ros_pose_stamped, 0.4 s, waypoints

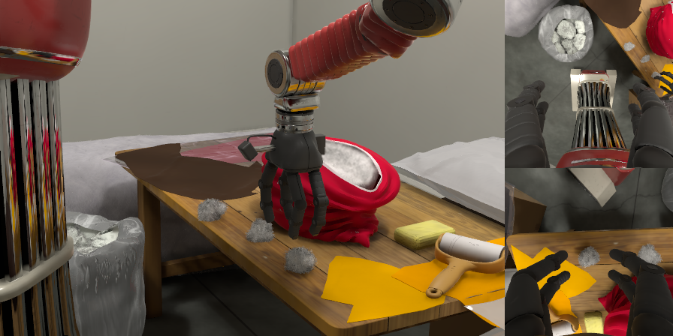R 309 -380 87, 0 0 -100, 72 70 0, 61, tips 18 -39 146, 18 39 147, -18 39 147, -18 -39 147. L 396 53 443, 0 0 -100, 0 -100 0, 126, tips 18 74 147, 18 -74 147, -18 -74 147, -18 74 147. Camera -817 -666 522, 91 29 -29, 30 -95 2
right_pose: {position: {x: 0.3093, y: -0.3805, z: 0.0866}, orientation: {x: 0.390, y: 0.921, z: -0.002, w: 0.000}}
right_gripper: {position: 0.0615}
right_thumb: {thumb_x: 0.0184, thumb_y: -0.0386, thumb_z: 0.1463}
right_index: {index_x: 0.0184, index_y: 0.0389, index_z: 0.1467}
right_middle: {middle_x: -0.0184, middle_y: 0.0389, middle_z: 0.1467}
right_ring: {ring_x: -0.0184, ring_y: -0.0389, ring_z: 0.1467}
left_pose: {position: {x: 0.3963, y: 0.0528, z: 0.4429}, orientation: {x: -1.000, y: 0.000, z: 0.001, w: 0.000}}
left_gripper: {position: 0.1261}
left_thumb: {thumb_x: 0.0184, thumb_y: 0.0740, thumb_z: 0.1466}
left_index: {index_x: 0.0184, index_y: -0.0740, index_z: 0.1466}
left_middle: {middle_x: -0.0184, middle_y: -0.0740, middle_z: 0.1466}
left_ring: {ring_x: -0.0184, ring_y: 0.0741, ring_z: 0.1465}

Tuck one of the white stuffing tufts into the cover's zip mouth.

right_pose: {position: {x: 0.3095, y: -0.3810, z: 0.0606}, orientation: {x: 0.390, y: 0.921, z: -0.002, w: 0.000}}
right_gripper: {position: 0.0618}
right_thumb: {thumb_x: 0.0184, thumb_y: -0.0387, thumb_z: 0.1463}
right_index: {index_x: 0.0184, index_y: 0.0392, index_z: 0.1467}
right_middle: {middle_x: -0.0184, middle_y: 0.0392, middle_z: 0.1467}
right_ring: {ring_x: -0.0184, ring_y: -0.0393, ring_z: 0.1467}
